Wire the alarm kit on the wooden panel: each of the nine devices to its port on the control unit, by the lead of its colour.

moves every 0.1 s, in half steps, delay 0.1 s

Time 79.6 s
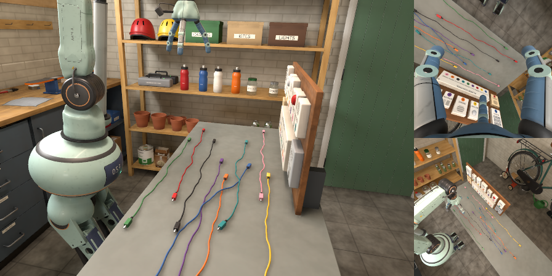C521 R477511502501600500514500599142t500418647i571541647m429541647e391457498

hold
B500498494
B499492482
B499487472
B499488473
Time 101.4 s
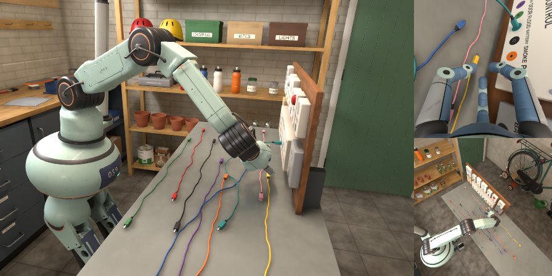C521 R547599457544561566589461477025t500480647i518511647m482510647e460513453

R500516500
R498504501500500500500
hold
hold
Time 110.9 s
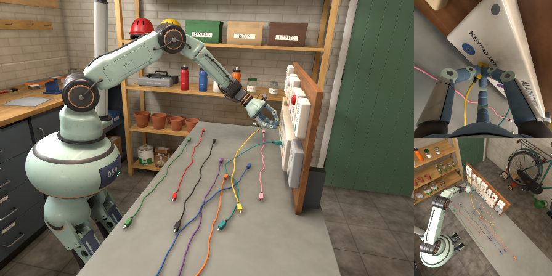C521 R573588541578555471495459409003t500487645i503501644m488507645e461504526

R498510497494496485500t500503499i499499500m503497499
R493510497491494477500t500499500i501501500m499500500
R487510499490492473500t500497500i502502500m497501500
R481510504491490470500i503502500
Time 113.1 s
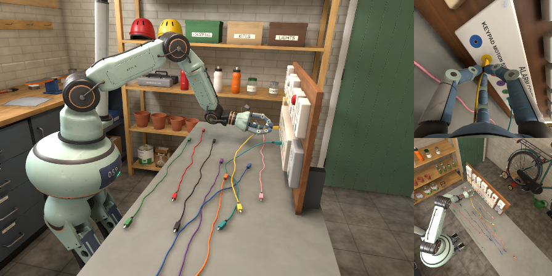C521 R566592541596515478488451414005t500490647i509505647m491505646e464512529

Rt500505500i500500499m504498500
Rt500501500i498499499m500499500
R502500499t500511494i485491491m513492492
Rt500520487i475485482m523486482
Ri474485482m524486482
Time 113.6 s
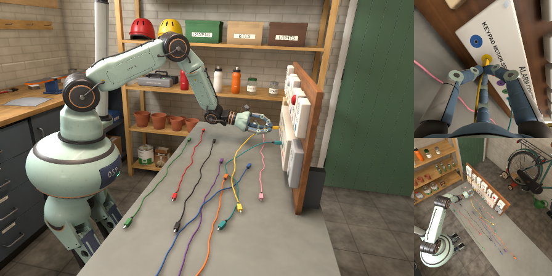C521 R566592541596515478488451414002t500492647i508505647m492505647e464512529

R502502499t500522486i473484479m526484479
Rt500519488i476486482m523486482
R505498504t500521486i473484479m526484479
R507494507t500519488i476486482m523486482
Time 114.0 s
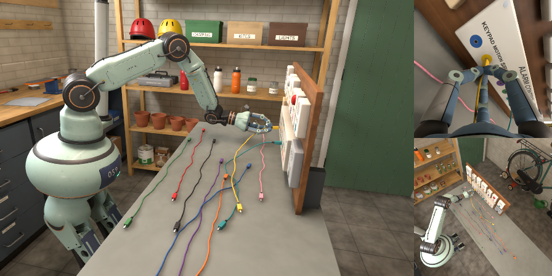C521 R566592541596515478488450414000t500493647i507505647m493505646e464512529

R511494505t500521486i473484479m526484479
R513496501t500524484i471483475m529483476
R515498497t500526482i468481472m531481473
R518500494
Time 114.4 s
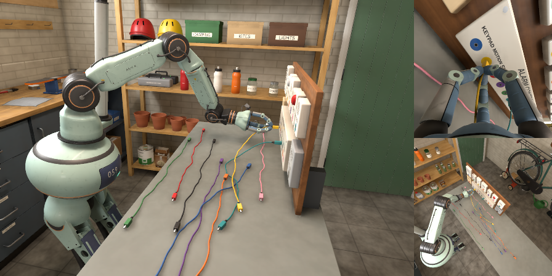C521 R567591543596515478488451414000t500493646i507505646m493505646e464512530

R523502494
R524502493
hold
hold
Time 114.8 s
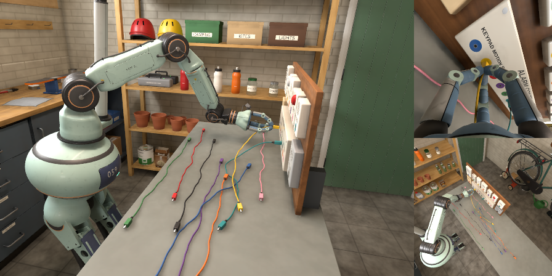C521 R568591542596515478488450414000t500494646i507505646m493505646e464513529

hold
R512502496t500522485i472483476m528483476
R509502499t500508493i486491489m514491489
R504502499t500492499i504501498m496501498
R500500500t500487501i510506501m490505501
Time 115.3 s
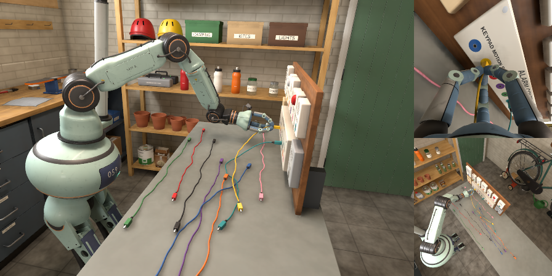C521 R568591542596515478488451414001t500492646i508504646m492505646e464512529

R494498502t500486501i512507501m488507501
R488494504t500491501i510506502m490506502
R482484506i504502501m496503501
R476472505t500500501
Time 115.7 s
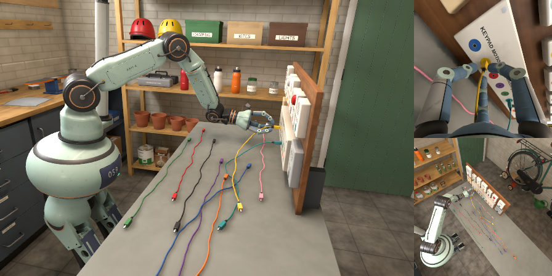C521 R566590542596515478488451414026t500479646i518511646m481510646e463510530

R470460506t500501500m501500500
R462452505t500501500i499500500m501499500
R451450493500492503500
R443450472497482507500
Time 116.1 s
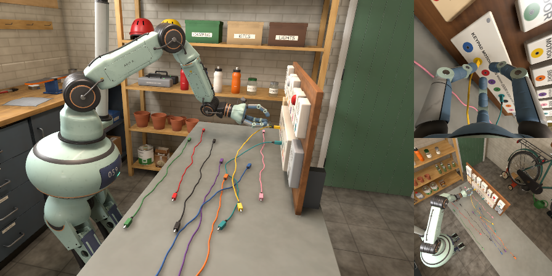C521 R559581544597515479489451414026t500479646i518511647m482511647e457499528

R437464435495472511500
R436480406494466512500
R443496398495462513500
R448502399493462515500
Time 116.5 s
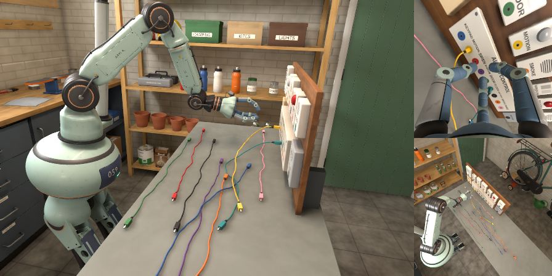C521 R545575529598522500512447416025t500479646i518511647m482510647e448483509

R455506405493462515500
R458508410493462515500
R463508416495464513500
R464508418495464513500
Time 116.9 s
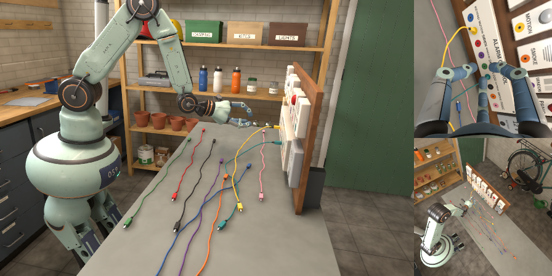C521 R535576510591532525540445426025t500479646i518511647m482510647e443477490

R468508420494466512500
R469508419494466512500
R468512417493464515500
R464514411493460515500
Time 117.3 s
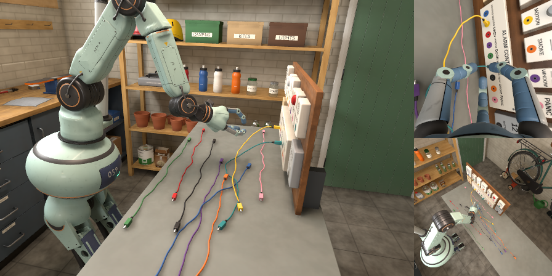C521 R528579492578542546562447442025t500479646i518511647m482510647e439477476

R459518404493458515500
R456524396492454516500
R458528395492456516500
R458536400493458515500
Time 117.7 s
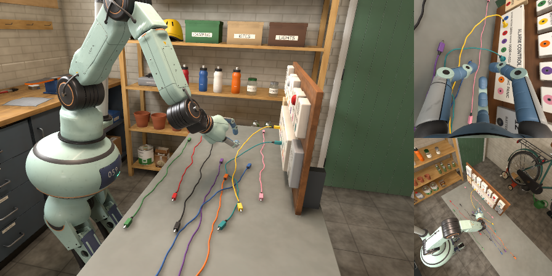C521 R518583471555553565582452469025t500479646i518511647m482510647e440484460

R465544417494464512500
R474550435494472509500
R484554460496478508500
R494556482497482507500
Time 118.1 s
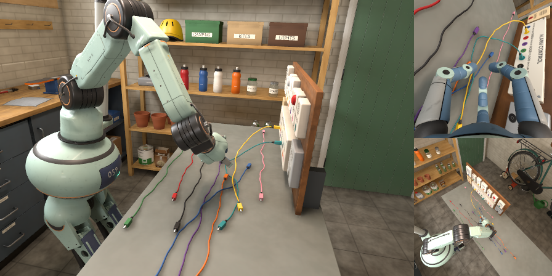C521 R510593454534560573591459492025t500479646i518511647m482510647e445496449

R499548496498490504500
R500534500498496501500
R500518503
hold
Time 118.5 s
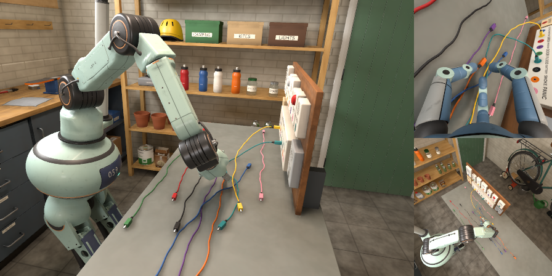C521 R510602452527561574592461499025t500479646i518511647m482510647e448502446

hold
hold
hold
R505500507500498500500
R509502513
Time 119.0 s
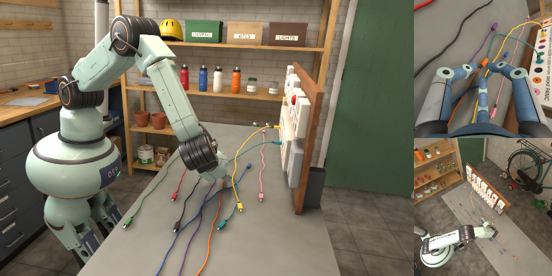C521 R510603453527562574592461499025t500479646i518511647m482510647e449502447

R514504520500498500500
R516506523500498500500
R518510526500496500500
R518514529
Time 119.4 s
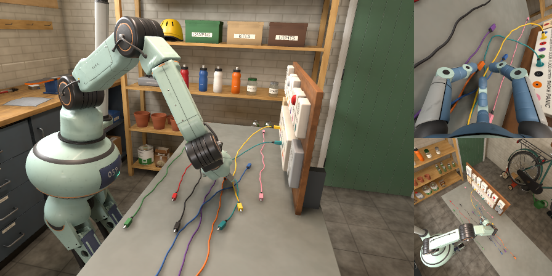C521 R513604458525561575592461501025t500479646i518511647m482510647e451503449

R513518522500498500500
R508520514500498500500
R505518507500498500500
R503514500
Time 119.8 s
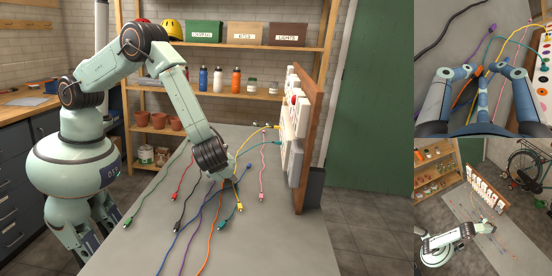C521 R515608462524562575592461503025t500479646i518511647m482510647e454506450

R500510500
hold
hold
R500500500
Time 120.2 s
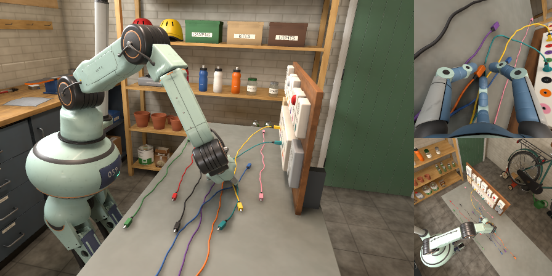C521 R515609462524562575592461503025t500479646i518511647m483511647e454507450

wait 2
R500502500t500505500i495497500m504497500
hold
R500504500i495497500m504497500
R501504502t500505500i495497500m504497500
